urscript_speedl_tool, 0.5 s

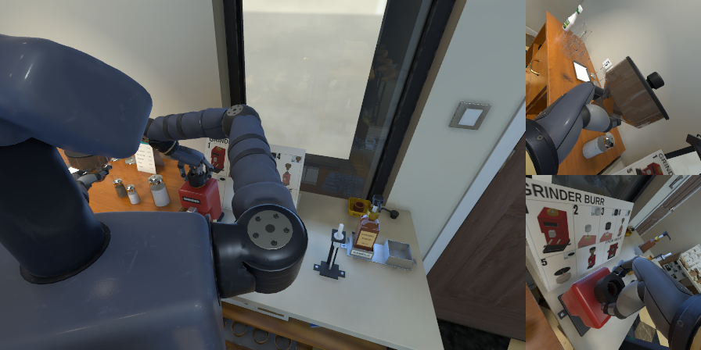R -232 529 708, 0 100 1, 98 0 20, 54, tips 14 12 124, 24 81 125, 5 81 125, -10 43 56, -22 42 51. L -496 459 654, 47 4 88, 88 -4 -47, 18, tips 18 -38 124, 24 -80 129, 3 -63 127, -13 -113 120, -31 -111 98. Base. Camera 763, 0 59 80, 100 0 0

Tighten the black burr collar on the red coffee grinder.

speedl(in_tool([0.000, -0.001, 0.000, 0.00, 0.00, -1.21]), a=5) # right
rq_move(73) # right
set_thumb([0.001, -0.015, 0.000]) # right
set_index([0.000, 0.014, 0.000]) # right
set_middle([0.001, 0.016, 0.000]) # right
set_ring([0.000, -0.009, 0.008]) # right
set_little([-0.001, 0.001, 0.006]) # right
speedl(in_tool([0.000, 0.000, 0.000, 0.00, 0.00, 0.00]), a=5) # left
rq_move(247) # left
set_thumb([0.000, 0.000, 0.000]) # left
set_index([0.000, 0.000, 0.000]) # left
set_middle([0.000, 0.000, 0.000]) # left
set_ring([0.000, 0.000, 0.000]) # left
set_little([0.000, 0.000, 0.000]) # left
set_base([0.000, 0.000, 0.000])
